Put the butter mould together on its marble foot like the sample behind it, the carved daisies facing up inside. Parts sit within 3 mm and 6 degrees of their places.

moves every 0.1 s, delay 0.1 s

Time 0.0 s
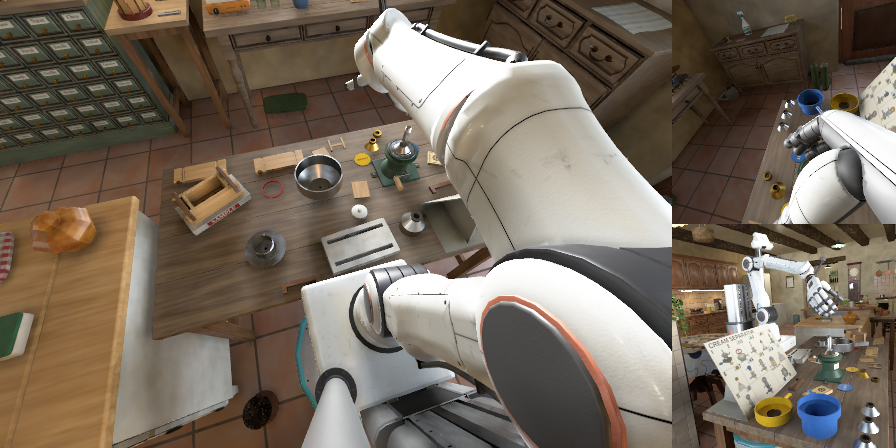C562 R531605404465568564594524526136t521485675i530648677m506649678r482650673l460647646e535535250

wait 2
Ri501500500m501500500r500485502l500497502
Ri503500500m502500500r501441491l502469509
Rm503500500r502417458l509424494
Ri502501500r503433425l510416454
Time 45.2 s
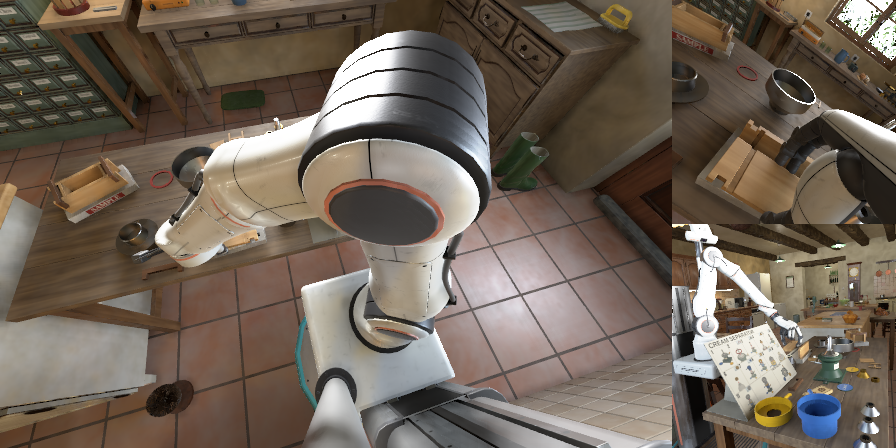C562 R420670327497600502468497595064t521520677i534605678m509606678r486560580l469559572e509535279

hold
hold
hold
hold
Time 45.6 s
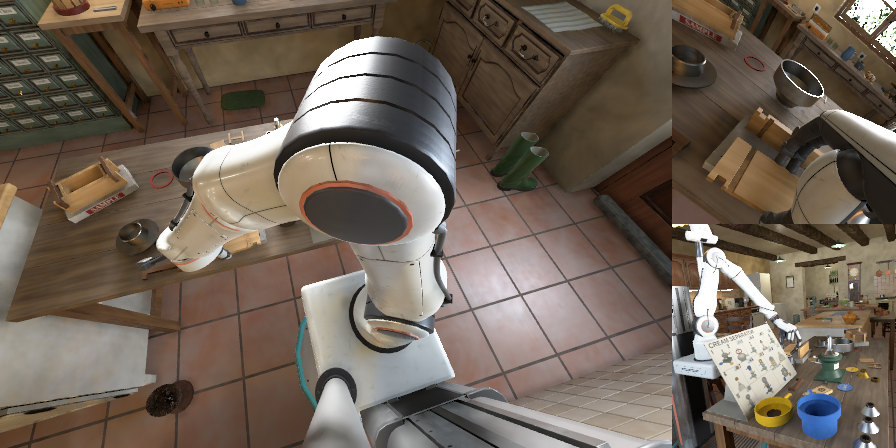C562 R421672326500600501467499594064t521520677i534605678m509606678r486560580l469559572e508535280

hold
hold
R500499500
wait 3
R500508500
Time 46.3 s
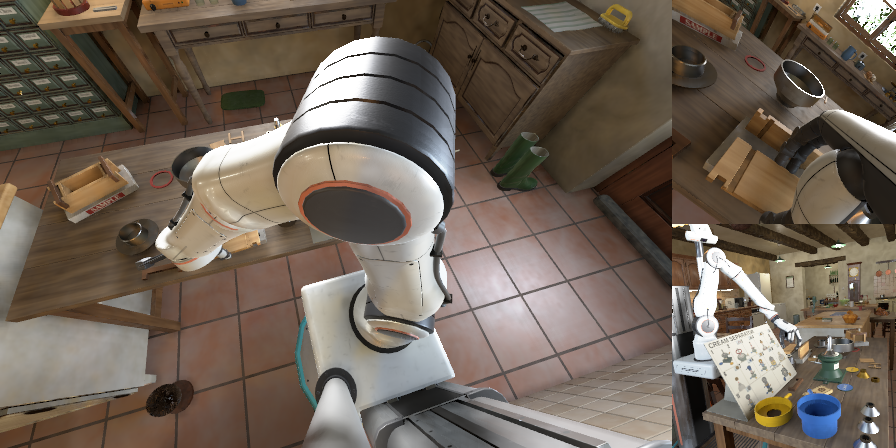C562 R421672326500600501467499594064t521520677i534605678m509606678r486560580l469559572e508535280

R500515499499501500500
R500514499
R500507500
R501503500
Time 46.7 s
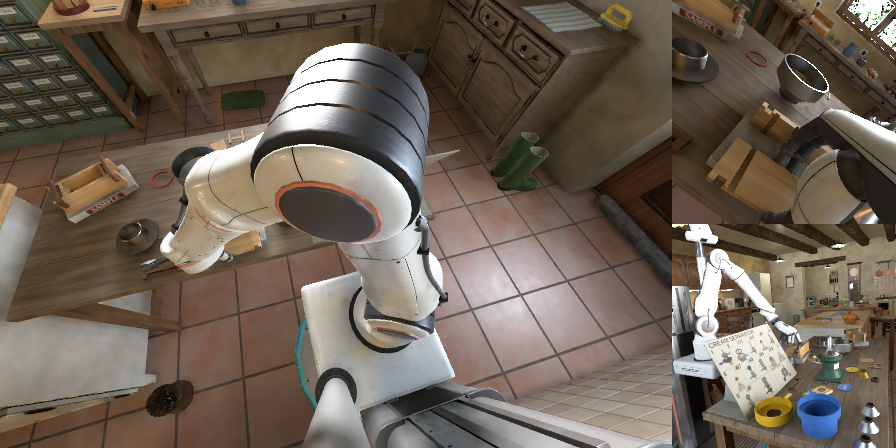C562 R420677326500600500468500595064t521520677i534605678m509606678r486560580l469559572e504536281

R501502500
hold
R501500500
hold
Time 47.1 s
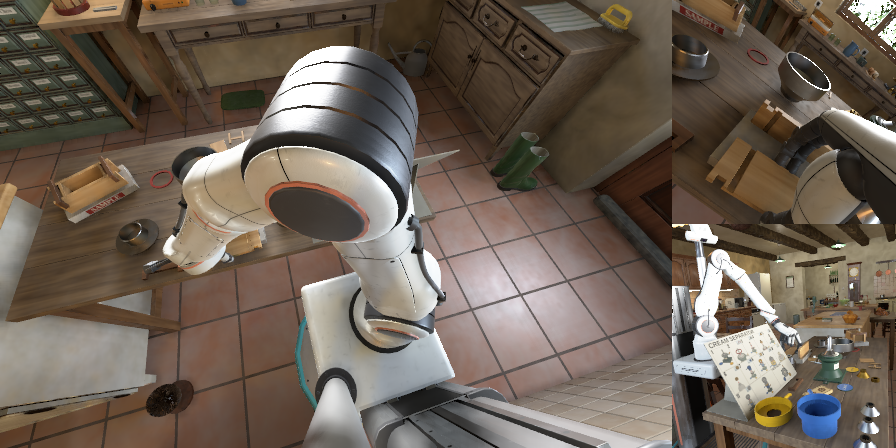C562 R420678326500600500467500595067t521518677i534606678m509606678r486560580l469559572e503537281

hold
Rt500512499i500495500m499495499
Rt501500500i500499500m500499500
Rt500499500i500501500m500501500
Rt500499500i500502500m500502500
Rt500499500i500502500m500503500
Rt500498500i500503500m500503500
Rt500496500i500504500m500504500
Rt500498500m500504500
Rt500501500m500504500
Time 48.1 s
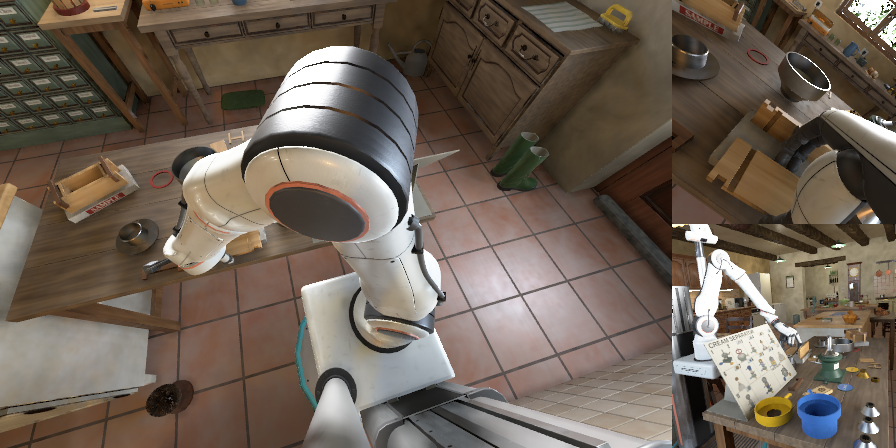C562 R420678326500600500467500595074t521515677i534610678m509610678r486560580l469559572e503537281

hold
hold
Rr501500500l499500500
hold
Rm501500501
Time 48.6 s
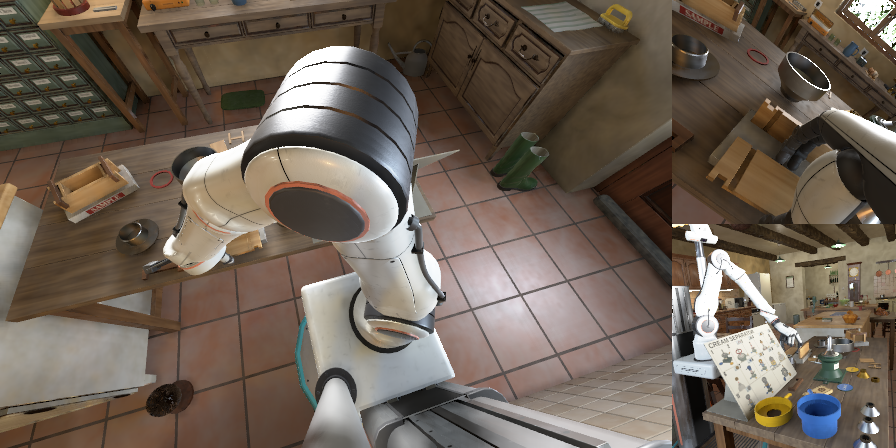C562 R420678326500600500467500595075t521516677i534611678m509613677r486560580l468559572e503537281

Rr499500500l501500500
R501492499t501507500i500494500m500495500r499497514l503496512
R501479498t501512500i500489500m499490500
R502474497500494501500t500512500i500495500m499489500
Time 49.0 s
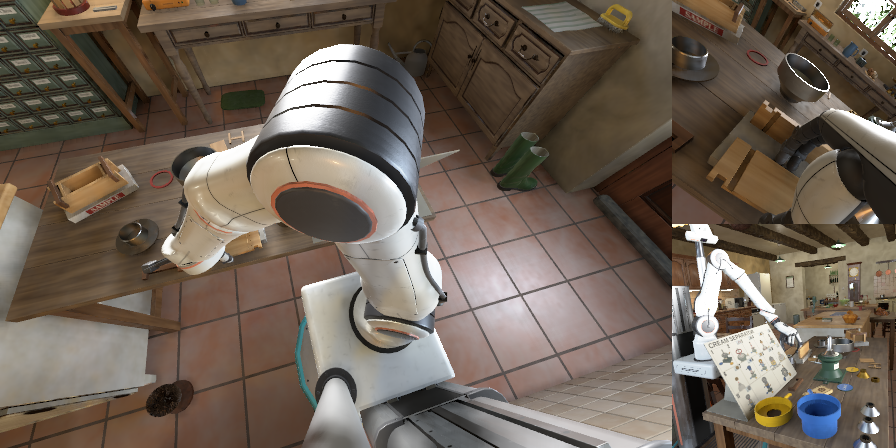C562 R420674326500600500467500595063t522523677i534605678m509608678r486557591l470555582e506536280

R503481497501482501500t500510500i500495500m500495500
R503490498501474501500t500503500m500497500
R502494499502472502500t500503500
R502497499502472502500t500503499i499498499m500497499r500500499
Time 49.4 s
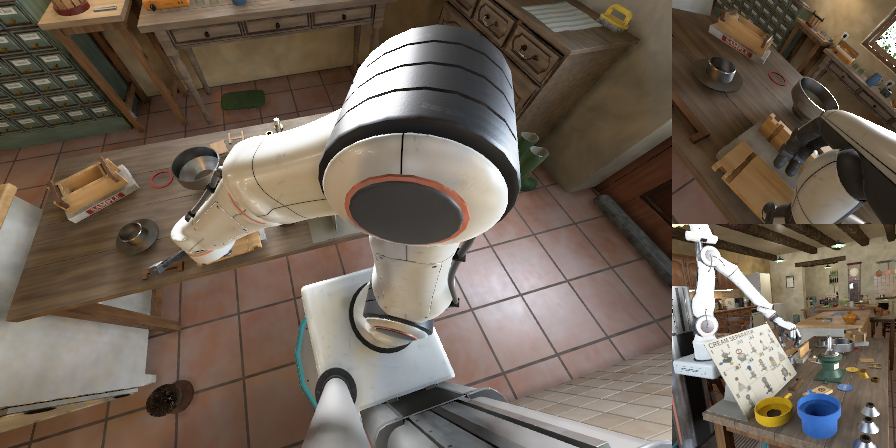C562 R421669325498600502437497578049t521531677i534600678m509601678r486557594l470555584e517533279

R502499498501471500500t500501500i499500500m500499500r500500501
R502499499502471499500i500501500m500501500
R502499499503471500500r500500501
R502499498503471500500
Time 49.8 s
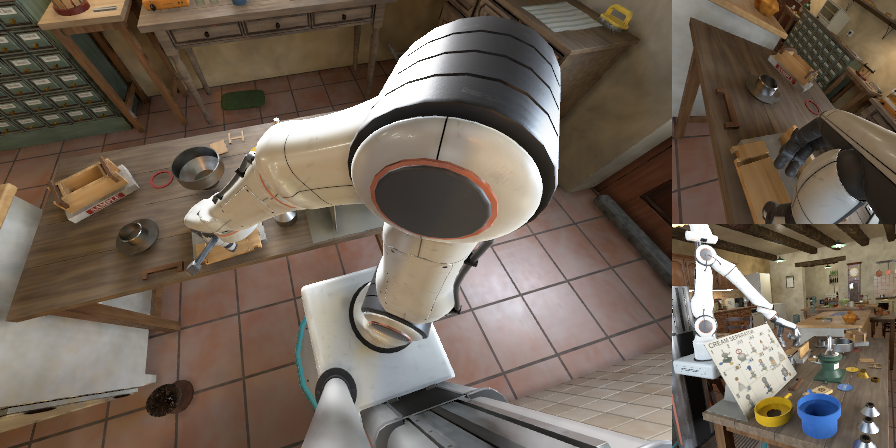C562 R421669324498600504410496543048t521532677i534601678m509601678r486557594l470555584e520532280

R502499499504472500500
R502499499504472500500
R502499498504471500500
R503500498505472500500
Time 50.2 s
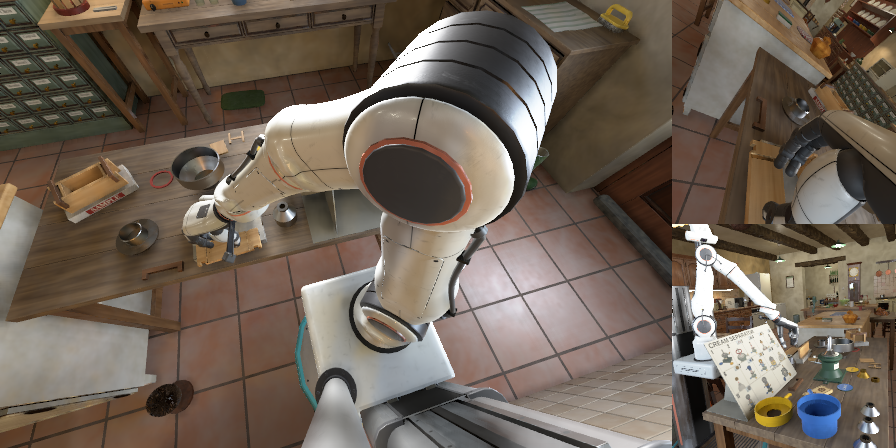C562 R421668323495599510400495494048t521532677i534601678m509601678r486557594l470555584e519533282

R503500498505472500500
R503500498505472500500
R502500499506473501500
R503501498506472501500
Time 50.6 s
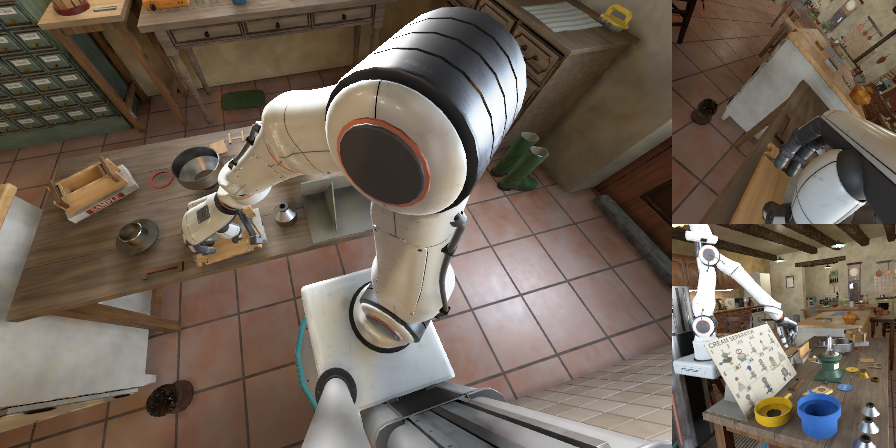C562 R422668322489598516410497457048t521532677i534601678m509601678r486557594l470555584e516534286

R503501498506472500500
R503500499506472499500
R502500499506472499500
R502500498507473498500
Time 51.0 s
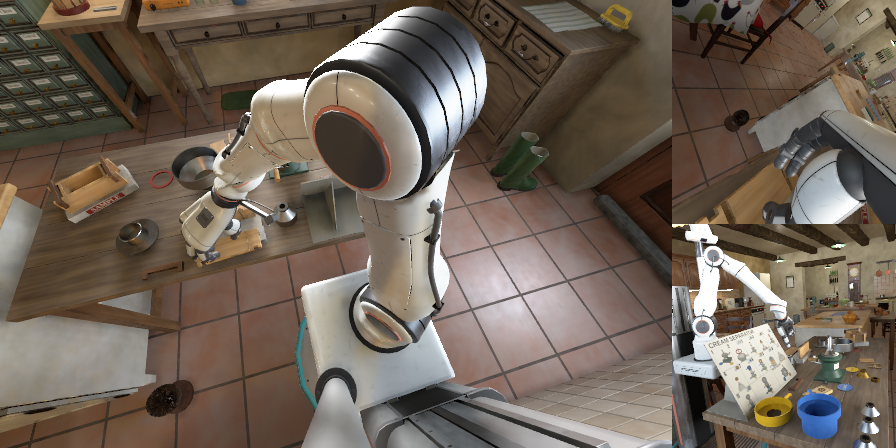C562 R422668322481596519437503423048t521532677i534601678m509601678r486557594l470555584e512535290

R502500498507473496500
R501500498508473494500
R501500498509473493500
R501500497510474492500
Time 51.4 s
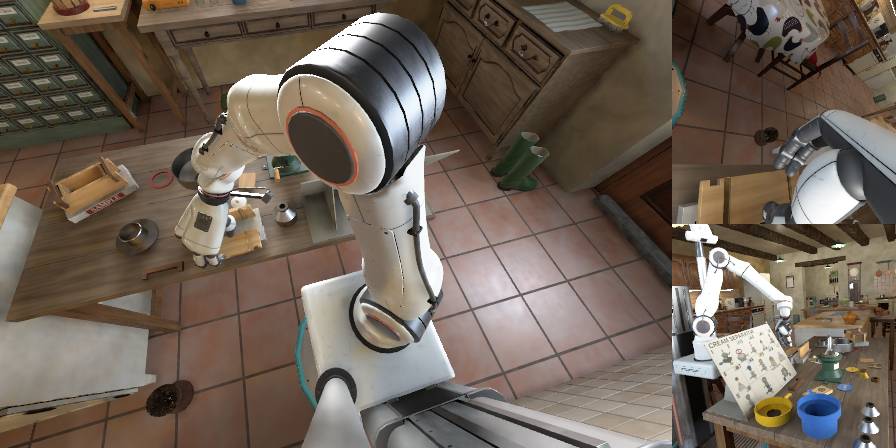C562 R422669321479595523475518405048t521532677i534601678m509601678r486557594l470555584e506537292

R501500497511476491500
R500500496512477489500
R500500496513477488500
R500500496512481489500
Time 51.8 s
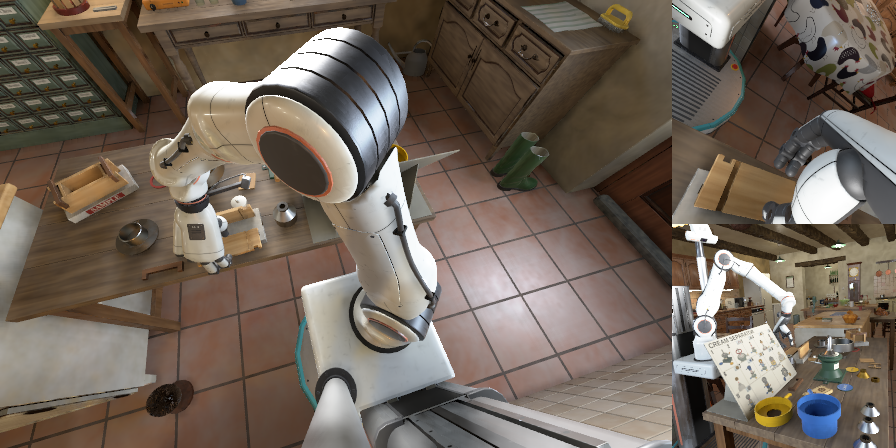C562 R423669321484593533515535408048t521532677i534601678m509601678r486557594l470555584e500539290

R500500497510487492500
R501499498506492495500
hold
hold
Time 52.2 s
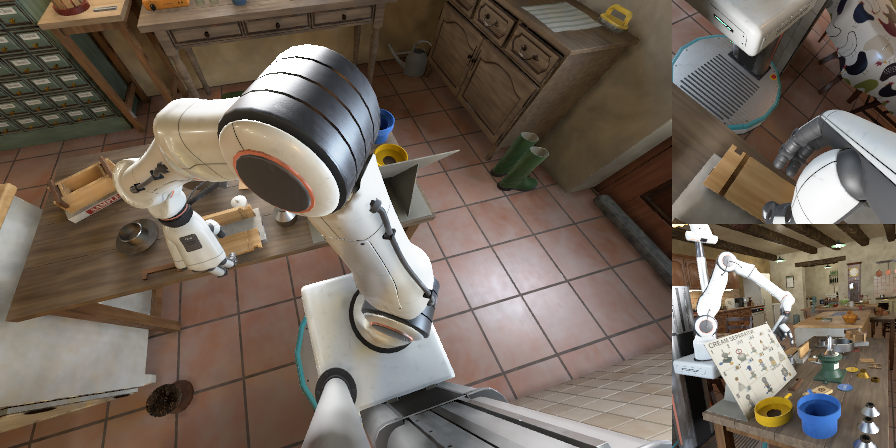C562 R423669320486591540531542415048t521532677i534601678m509601678r486557594l470555584e497540289

hold
R500510500
R500519500501500500500
R501521498505500502500
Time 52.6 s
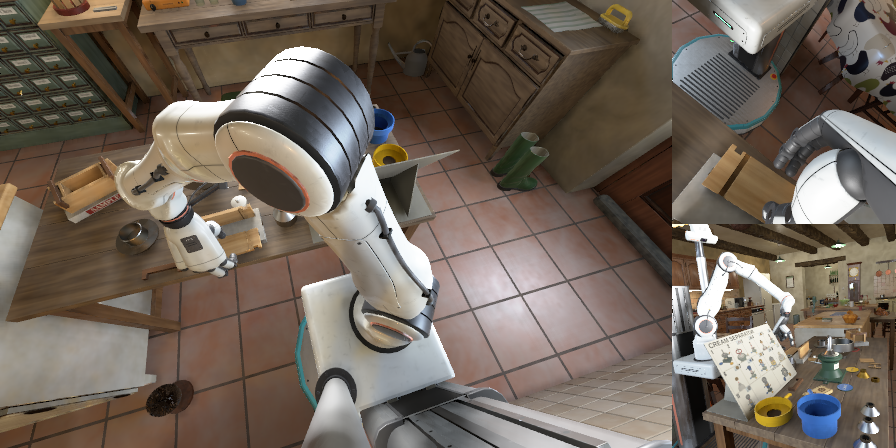C562 R423674320486590541531543415048t521532677i534601678m509601678r486557594l470555584e494541289

R502517495510500504500
R503512495510500504500
R502508498507500503500
R500505503504500502500
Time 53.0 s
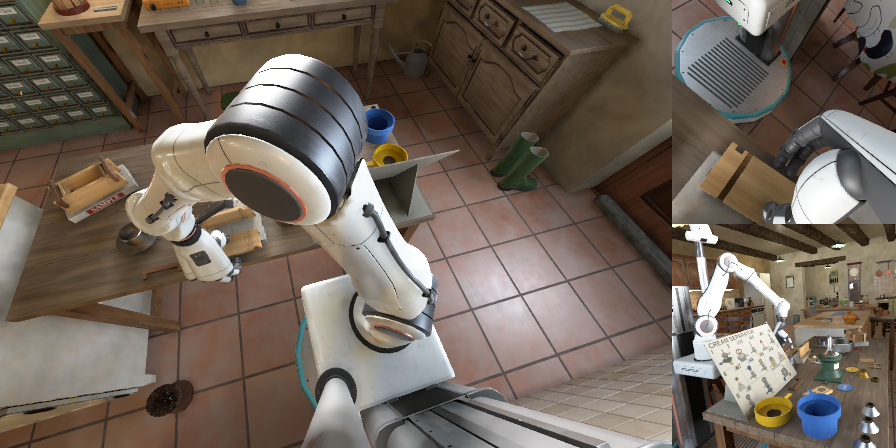C562 R423679320483584552528554421048t521532677i534601678m509601678r486557594l470555584e495541287

R498503507
R498501509
R498500510
R498499508
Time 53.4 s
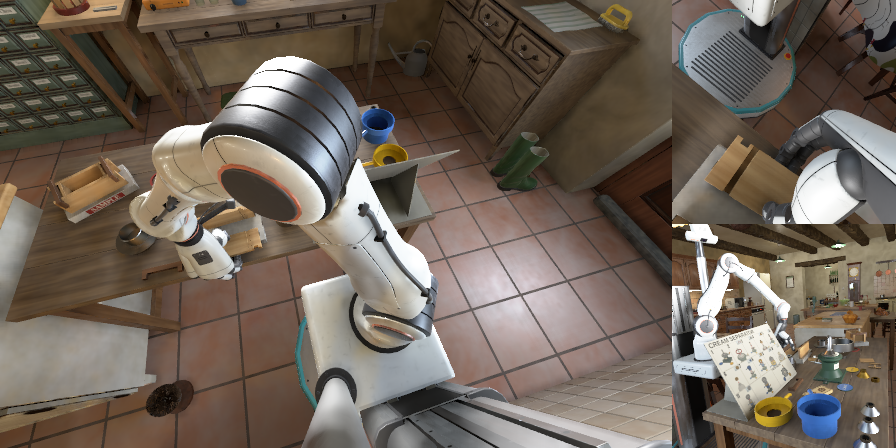C562 R422680324482583553528556422048t521532677i534601678m509601678r486557594l470555584e493542288

R498498506
hold
hold
Ri500499500
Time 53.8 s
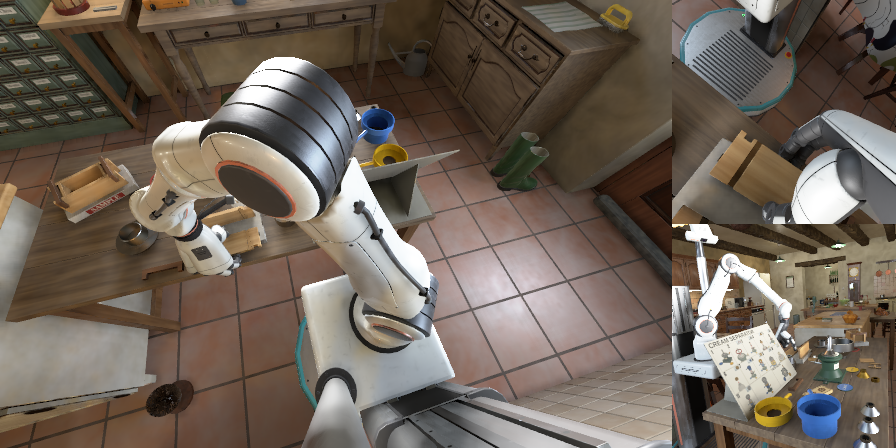C562 R421680325482583553528556422048t521532677i534601678m509601678r486557594l470555584e493542288

hold
Rt500503500i500501500m500497500
Rt500505500i500501500m500495500
Rt500505500
Rt500504500m500495500
Rt500504500m500495500
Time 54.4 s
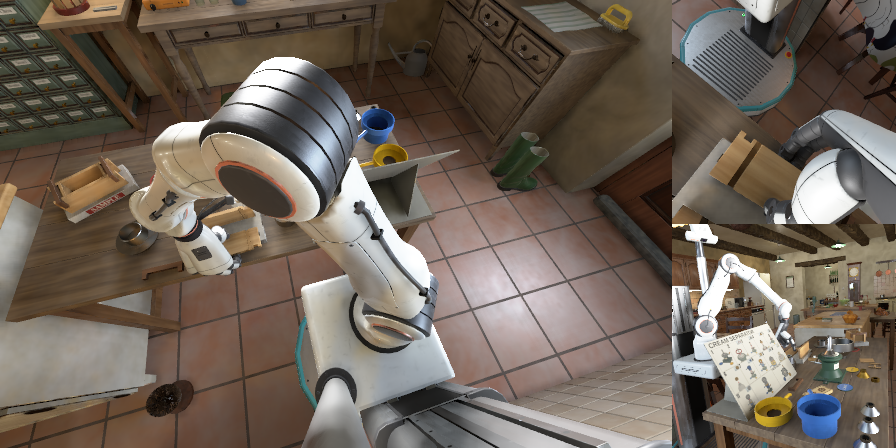C562 R421680325482583553528556422039t522538677i534602678m509595678r486557594l470555584e493542288

Rt500504500m500495500
Rt500504500m500501500
Rt500502499i500499500m500499499r500500499
R501499499t500508498i499495499m500495498r500500496l500501498
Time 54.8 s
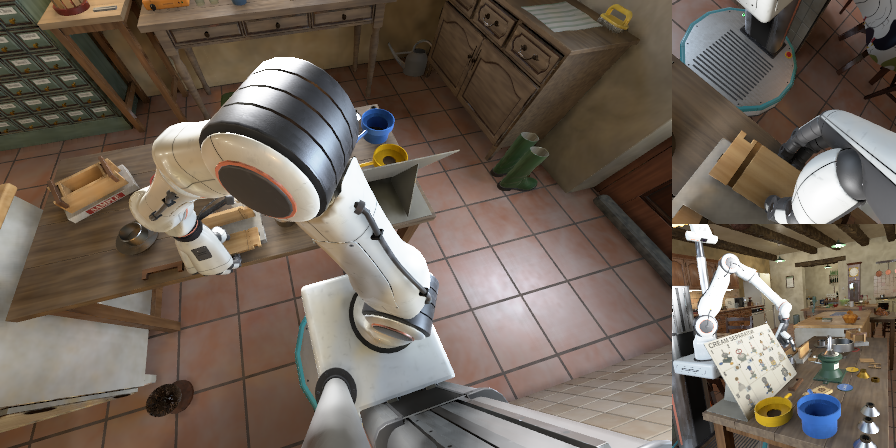C562 R421680325482583553528556422036t522541677i534602678m509594678r486557594l470555584e493542288

Rt501513496i499492499m500491497l501500496
Rt501514496i499493499m500492497r500500496l501501496
R502498499t501513496i500495499m499492497r500500496l501501496
R502497498t501512497i500496499r500500496l501501496
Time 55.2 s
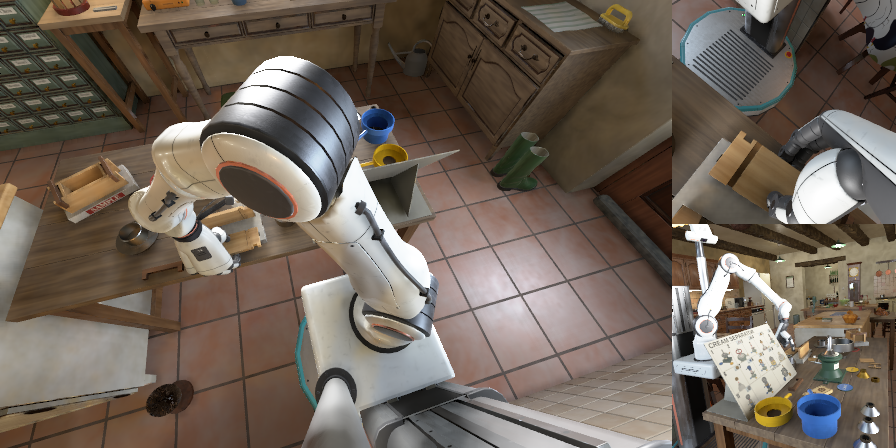C562 R421679325482583553528556422024t522547675i533595677m509590677r486557589l470557580e493542288

R503495497m499492498r500501496l500501497
R503494496i500498500m500493498r500501496l500501497
R502493497i500498500m500493498r500501496l500501497
R501493499i500497500m500493498r500501496l500501497
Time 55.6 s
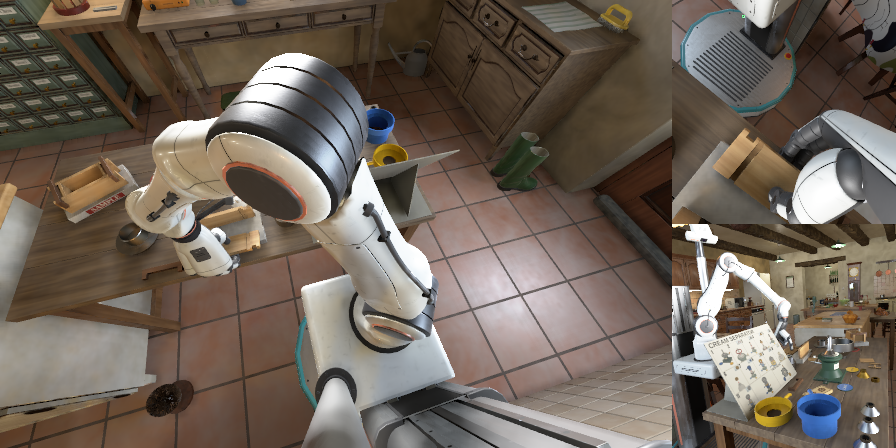C562 R422677323482583553528556422016t523552674i533592676m509586676r486558583l470558575e495541287

R501491500t500506499l500501497
R501490500r499502498
R500490502t499506499i500498500m500494498
R499490503t499506499r499502499
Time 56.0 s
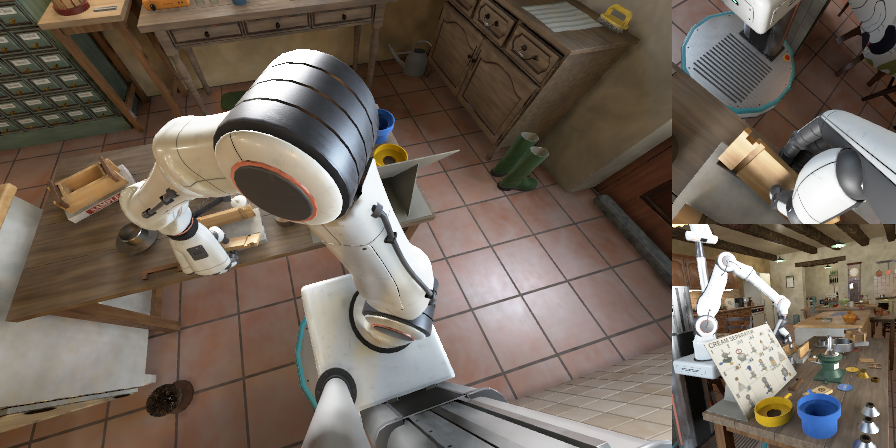C562 R421673324482583553528556422010t523555674i533589676m508583676r486560580l469559572e497540287

R499488504i500498500m500494499r500502499
R499488505t499506498i499497499m500494498
R500492503t499507498i499496499m500493498
hold
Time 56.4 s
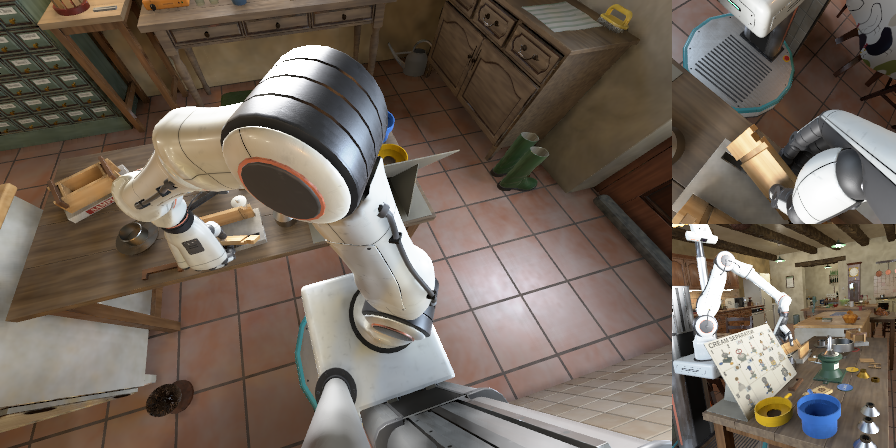C562 R421669325482583552528555422008t523555674i532588676m509581676r486561580l469559572e498539286

hold
Rt498509498
R501499501499499500500i500496499
R501496504492493500500
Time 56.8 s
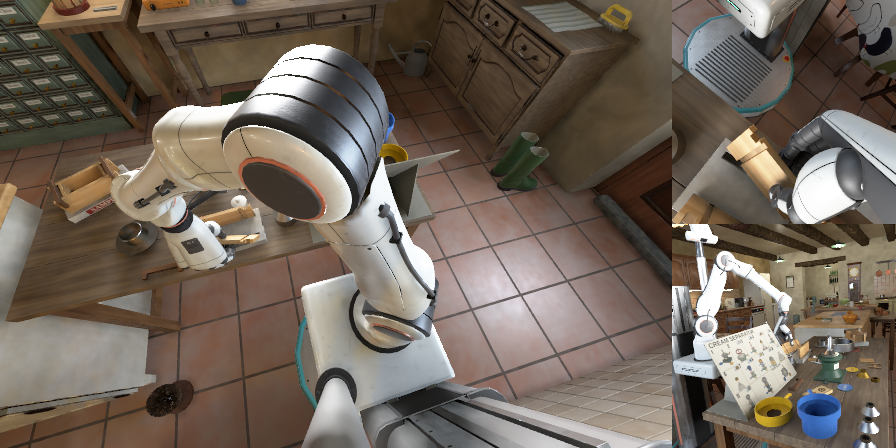C562 R421669325482583552529555422008t523555675i533587676m509581677r486561580l469559572e498539287

R501493508484486501500i500495499m499492497
R500494510482485501500t498510496
R500498509484487501500
R500500505491492500500
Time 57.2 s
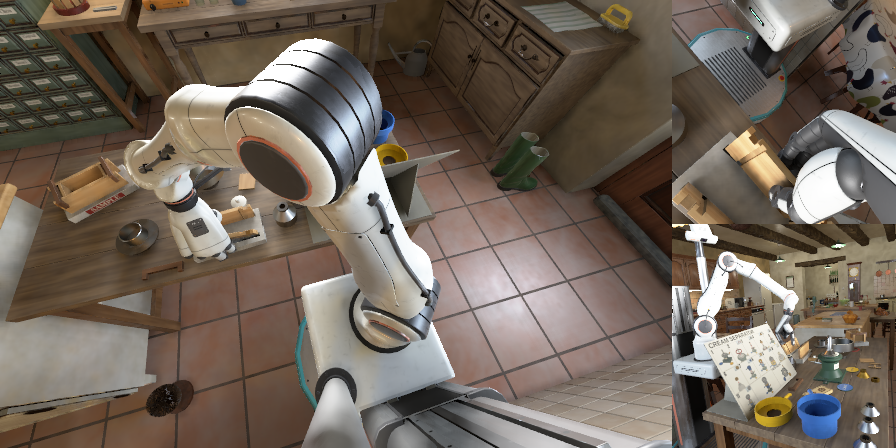C562 R420668327472593526545536418008t522555675i533586676m508581677r486561580l469559572e496542293

R501500502497497500500
hold
hold
hold
hold
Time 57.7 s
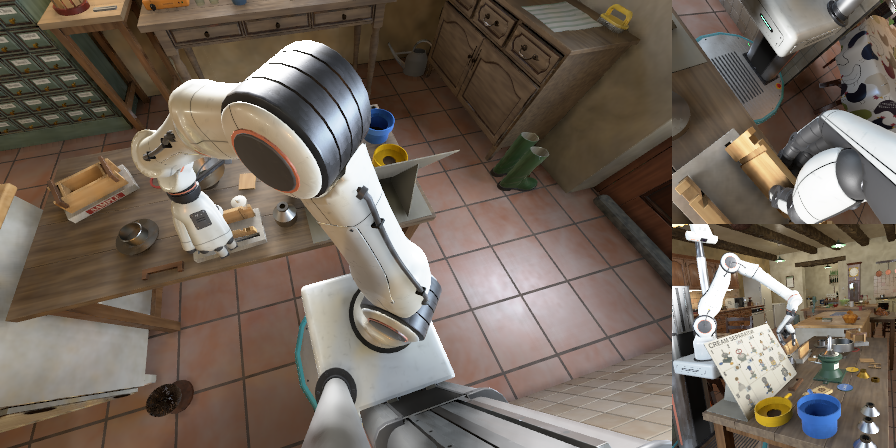C562 R420668327472593522547534418008t522554675i533586676m508581677r486561580l469559572e495542295

R502499498501500500500
R503499497502499499500
R503501498501499500500
R502503500
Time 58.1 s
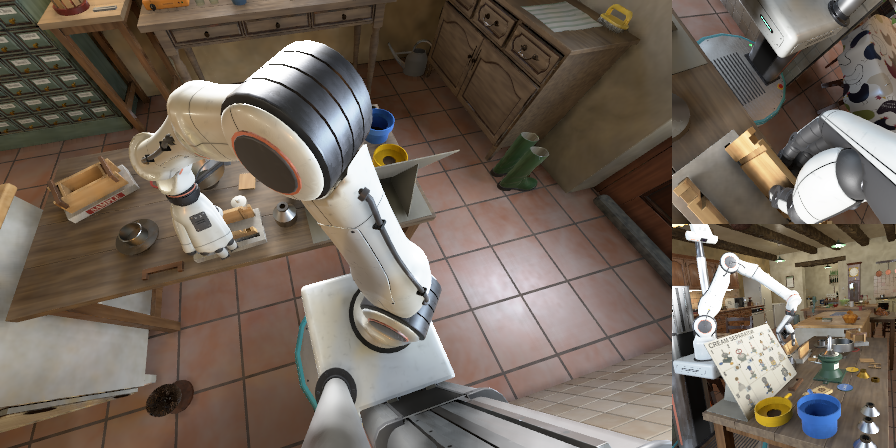C562 R421668327472593524548535419008t522554675i533586676m508581677r486561580l469559572e495542294

R502504500
R501504499
R501503499499501500500
R501502499498502500500
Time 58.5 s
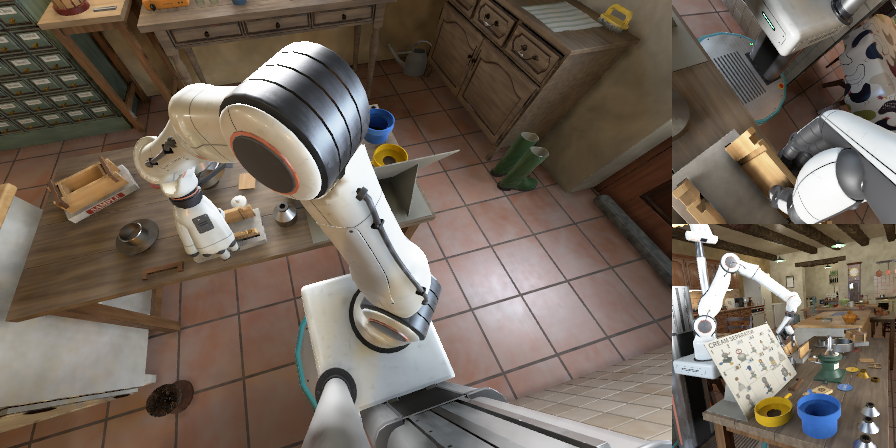C562 R421671327472593523547534419008t522554675i533586676m508581677r486561580l469559572e495542294

R503501501
R505501501500500499500
R503501500501500497500
R500502499501500496500
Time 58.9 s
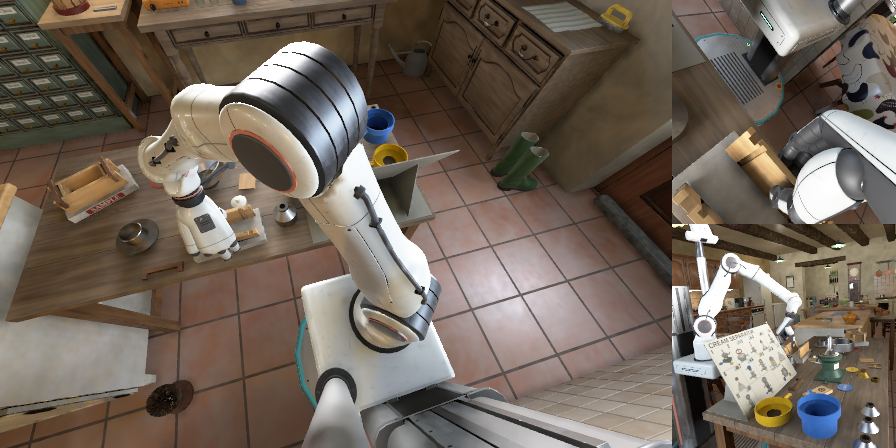C562 R421672327475594523547533418008t521554675i533586676m508581677r486561580l469559572e494543295

R499502501498498495500
R499500503494498495500
R498499506489499495500
R498500508487499495500t499511497i499495499m500493498
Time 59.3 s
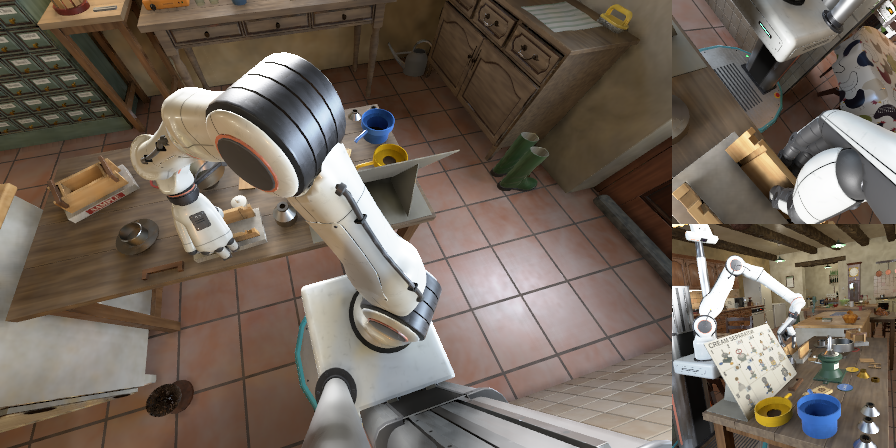C562 R421672327481597514550522416008t521554675i533586676m508581677r486561580l469559572e488548300

R498501508488500496500
R498503507491500497500
R498504506494500498500
R499503505496500499500
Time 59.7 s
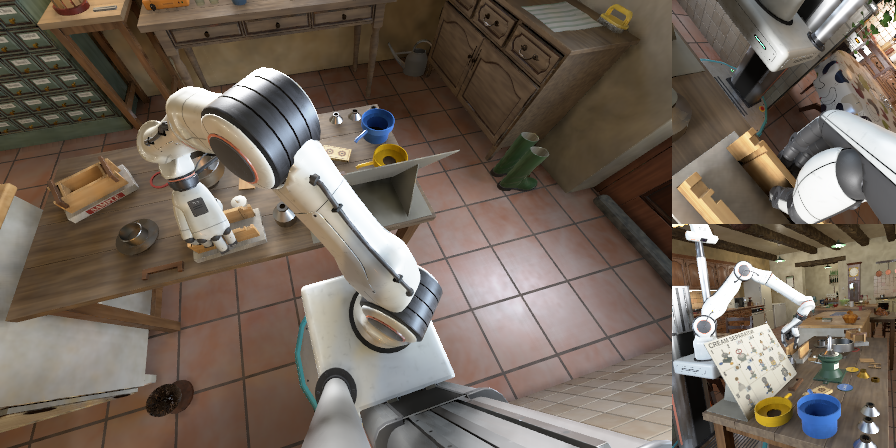C562 R420673330486599499551506414008t521554676i532586677m508580677r486561580l469559572e482555307

R500501502
R501501501500500500500
hold
hold
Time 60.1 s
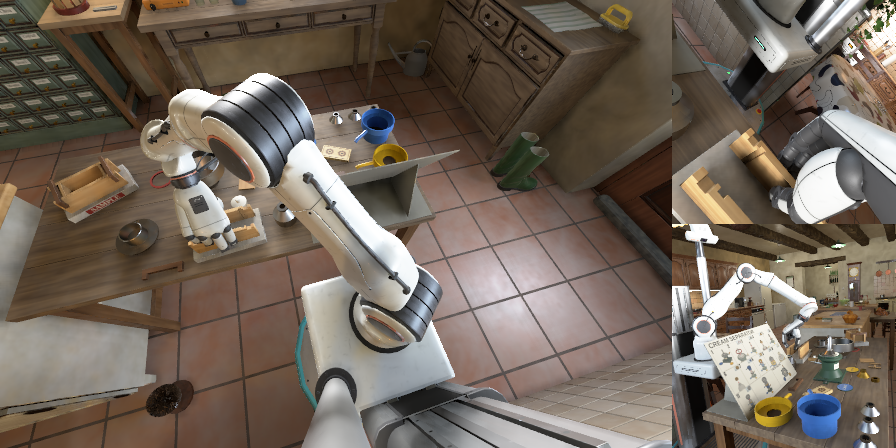C562 R420674330487599497551504414008t521554676i533586677m508580677r486561580l469559572e481556308

hold
Rt499506498i500498499m500497499
R501498500t500501500i500499500m500499500
Rt500499500i500501500m500501500
R501498500t500499500i500502500m500502500
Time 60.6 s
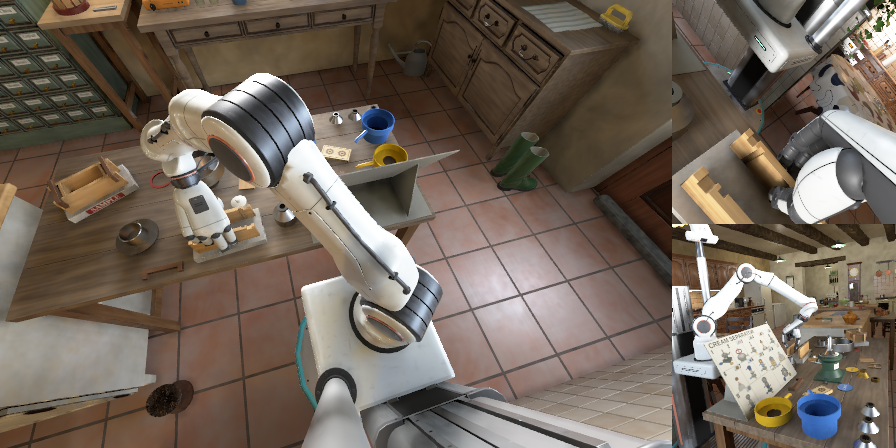C562 R420674330487599497551505414011t522552676i533587677m509581678r486561580l469559572e481556308

Rt500498500i500502500m500502500
Rt500498500i500503500m500503500
Rt500492500i500506501m500508500r500497504l501498504
Rt500492500i501505501r500498504l500498505
Rr500497509l501497505
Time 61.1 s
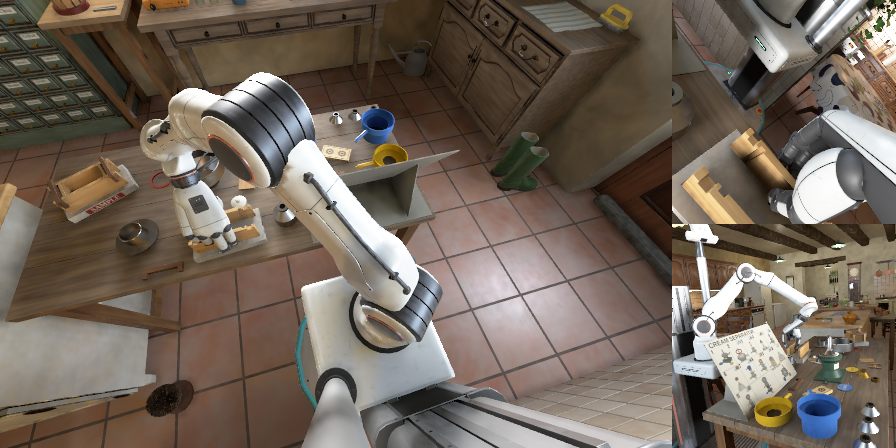C562 R420674330487599498551505414022t522546676i533592678m509588678r486559582l469558575e481556308

Ri501499500m500502500r500499506l501499506
Rt500499500i500498500l501499505
R501491499t500493500i500504500m500506500r500500503l500500505
R501478499t500488500i500510500m500512500r500500503
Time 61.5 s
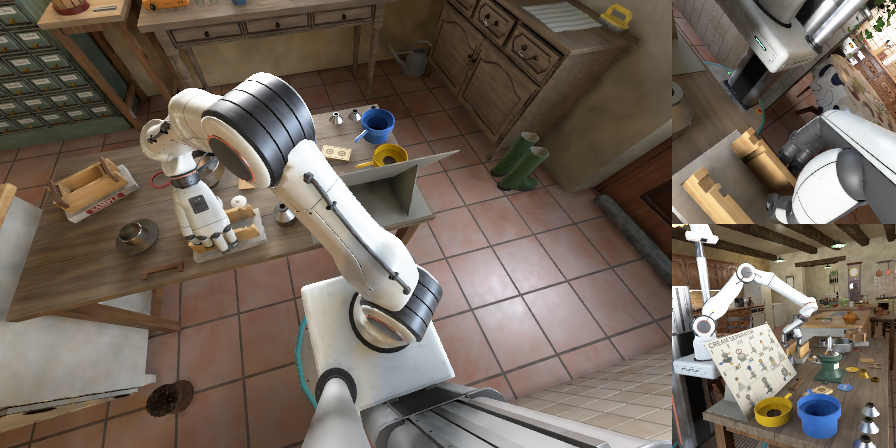C562 R420673330487599498551505414028t521542676i534592678m509591678r486558589l470556582e482556308

R504463503502502502500t500484500i500515500m500516500r500500503
R510452508504507505500t500483500i500517500m500517500r500500502l501500501
R517448516505512507500t500483500i500517500m500516500r500499502
R521451524505517508500t500483500i500517500m500516500
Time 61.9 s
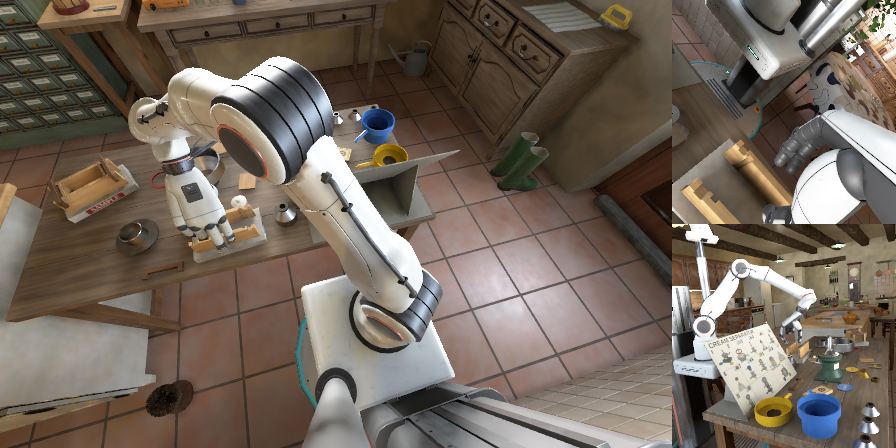C562 R422656333481598503544511411068t521523676i534611678m509612678r486558593l470555584e494545302

R525464532504522507500t500483500i500516500m500516500
R530479539502526505500t500482500i500516500m500517500
R533491542500528503500t500483500i500515500m500517500
R535497542499529503500t500484500i500512501m500517500
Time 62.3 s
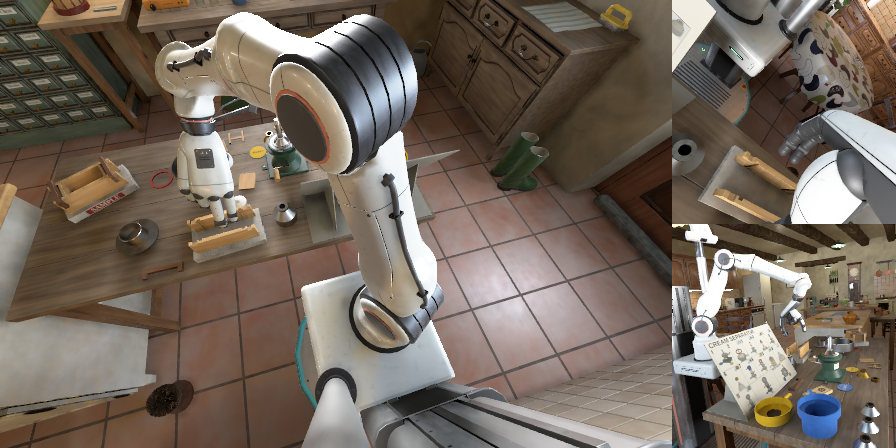C562 R433643349476596516509519402113t521500676i534634678m509634678r486557594l470555584e508539301

R537498540499529503500t500488499i500508500m500513500
R539499537499528504500i500507499
R540499535499528504500
R539499536498528504500
